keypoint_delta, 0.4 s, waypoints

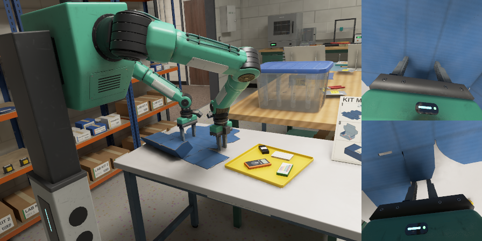R 152 567 1250, 1 100 -1, 78 -1 63, 26. L -10 575 1440, 0 100 1, -77 0 -64, 70. Base. Camera 590, -3 31 95, 100 9 0

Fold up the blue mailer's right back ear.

R492474511494501498500501505 L499508498506500504499499499 B500500500
